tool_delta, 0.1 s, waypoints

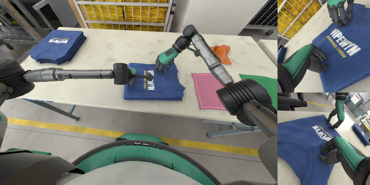R 146 436 402, 0 100 0, -95 0 -33, 15, tips 15 32 124, 21 61 126, 4 62 125, -12 62 121, -28 64 109. L -39 441 315, 0 100 -1, -11 -1 -99, 14, tips 15 -32 124, 21 -61 125, 4 -61 125, -13 -62 122, -27 -64 109. Base. Head 6 53. Camera 1271, -1 87 50, 100 1 0

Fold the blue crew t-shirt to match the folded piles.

R500500501499500501499t499500500i500500500m500500500r500501500l500500500 L500500500499500501501t500500500i500500500m500500500r500499500l500500500 B500500500
